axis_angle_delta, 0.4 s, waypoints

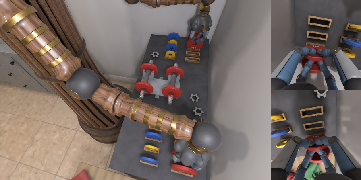R 703 -390 894, 0 0 -100, 59 -81 0, 16, tips 0 -19 175, 17 -6 175, -2 17 175, -17 5 175. L 703 383 892, 0 0 -100, -59 -81 0, 16, tips 0 19 176, 18 5 175, -2 -17 174, -17 -5 175. Base. Camera 583 -547 1621, -21 50 -84, 96 26 -9

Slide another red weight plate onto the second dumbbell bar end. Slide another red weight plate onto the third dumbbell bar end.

right position: -0.1 0.0 3.1; rotation: -0.14 -0.94 -0.32 0.2; gripper: 0.1; thumb: 0.0 1.2 -0.8; index: -1.8 1.0 -1.1; middle: 0.4 -1.8 -1.1; ring: 1.7 -1.1 -1.1
left position: -0.5 -0.4 4.1; rotation: 0.26 -0.89 0.37 0.2; gripper: 0.1; thumb: 0.0 -1.3 -0.8; index: -1.8 -0.9 -1.1; middle: 0.3 1.8 -1.2; ring: 1.8 1.0 -1.1
base: 0.0 0.0 0.0
